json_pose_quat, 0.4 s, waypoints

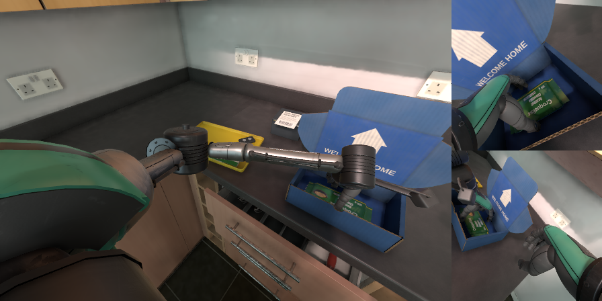R 506 -231 177, 20 16 -97, 78 57 25, 30, tips 15 25 124, 21 69 125, 4 70 126, -13 70 121, -28 72 110. L 511 6 29, 0 0 -100, -100 0 0, 88, tips 15 4 124, 24 -97 125, 6 -101 126, -10 -41 66, -22 -39 59. Base. Head 38 37. Camera 98 54 458, 58 50 -65, 62 -78 -4
{"right": {"position": [0.506, -0.231, 0.177], "rotation": [0.055, 0.450, 0.884, 0.116], "gripper": 0.030, "thumb": [0.015, 0.025, 0.124], "index": [0.021, 0.069, 0.125], "middle": [0.004, 0.070, 0.126], "ring": [-0.013, 0.070, 0.121], "little": [-0.028, 0.072, 0.110]}, "left": {"position": [0.511, 0.006, 0.029], "rotation": [0.001, 0.707, -0.707, -0.003], "gripper": 0.088, "thumb": [0.015, 0.004, 0.124], "index": [0.024, -0.097, 0.125], "middle": [0.006, -0.101, 0.126], "ring": [-0.010, -0.041, 0.066], "little": [-0.022, -0.039, 0.059]}, "base": [0.000, 0.000, 0.000], "head": [0.672, 0.650]}

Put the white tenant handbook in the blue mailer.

{"left": {"position": [0.511, 0.006, 0.121], "rotation": [0.002, 0.707, -0.707, -0.004], "gripper": 0.087, "index": [0.024, -0.098, 0.125], "middle": [0.006, -0.098, 0.125], "ring": [-0.010, -0.040, 0.065], "little": [-0.021, -0.039, 0.059]}}
